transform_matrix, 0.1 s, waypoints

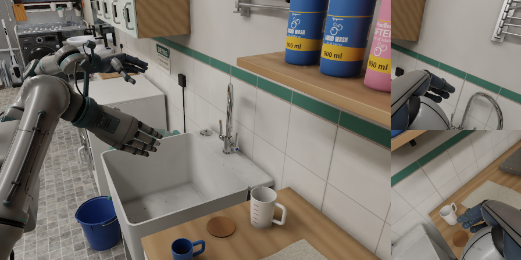R 423 -224 1276, 46 69 -56, 67 -68 -30, 93, tips 15 -10 122, 21 103 119, 4 105 123, -13 105 119, -28 101 98. L 510 144 1310, 74 -42 -52, -59 -78 -21, 93, tips 15 10 122, 21 -103 119, 4 -105 123, -13 -106 119, -28 -102 98. Camera 310 -896 1593, 32 84 -44, 93 -37 -3
right matrix: 0.588 0.666 0.459 0.423 0.233 -0.683 0.693 -0.224 0.775 -0.301 -0.557 1.276; gripper: 0.093; thumb: 0.015 -0.010 0.122; index: 0.021 0.103 0.119; middle: 0.004 0.105 0.123; ring: -0.013 0.105 0.119; little: -0.028 0.101 0.098
left matrix: 0.318 -0.591 0.741 0.510 -0.461 -0.780 -0.424 0.144 0.828 -0.207 -0.521 1.310; gripper: 0.093; thumb: 0.015 0.010 0.122; index: 0.021 -0.103 0.119; middle: 0.004 -0.105 0.123; ring: -0.013 -0.106 0.119; little: -0.028 -0.102 0.098

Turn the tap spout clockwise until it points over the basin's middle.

right matrix: 0.588 0.667 0.458 0.423 0.233 -0.682 0.693 -0.224 0.775 -0.301 -0.556 1.276
left matrix: 0.384 -0.543 0.747 0.573 -0.389 -0.829 -0.403 0.131 0.838 -0.136 -0.529 1.271
